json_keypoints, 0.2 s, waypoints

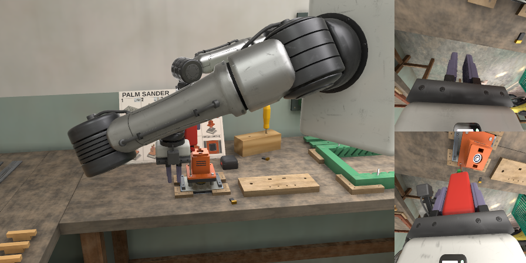R 527 51 233, 1 -1 -100, -26 -96 1, 42. L 468 162 120, 0 0 -100, -60 -80 0, 15. Base. Camera -254 717 564, 70 -63 -32, -67 -74 -2
{"right": {"points": [525.2, 52.3, 353.0, 534.8, 81.1, 232.8, 518.6, 21.4, 233.1]}, "left": {"points": [467.9, 162.4, 239.8, 457.4, 148.6, 119.8, 478.2, 176.4, 119.8]}, "base": [0.0, 0.0, 0.000]}

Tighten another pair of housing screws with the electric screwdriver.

{"right": {"points": [525.2, 52.2, 357.0, 532.4, 76.5, 236.8, 521.0, 25.9, 237.1]}, "left": {"points": [467.8, 162.2, 239.1, 457.3, 148.4, 119.1, 478.1, 176.2, 119.1]}, "base": [0.1, 0.0, 0.000]}
